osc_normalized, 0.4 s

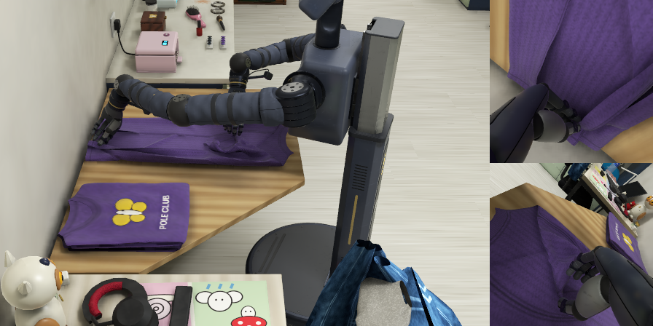R 338 -36 772, 7 6 -100, -34 94 3, 39, tips 14 20 124, 21 73 125, 4 74 125, -12 74 121, -28 76 109. L 740 197 750, 28 73 -63, -31 69 66, 0, tips 15 -40 125, 22 -53 126, 4 -51 125, -12 -47 121, -28 -49 109. Base. Camera -302 1616 1859, 28 -77 -57, -93 -36 2

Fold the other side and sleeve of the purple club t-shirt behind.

[-0.013, 0.017, -0.112, 0.000, 0.000, 0.000, 0.20, 0.000, 0.000, 0.000, 0.000, 0.000, 0.000, 0.000, 0.000, 0.000, 0.000, 0.000, 0.000, 0.000, 0.000, 0.000, 0.000, 0.000, 0.000, 0.000, 0.000, 0.000, 1.00, 0.000, 0.000, 0.000, 0.000, 0.000, 0.000, 0.000, 0.000, 0.000, 0.000, 0.000, 0.000, 0.000, 0.000, 0.000, 0.000, 0.000, 0.000]
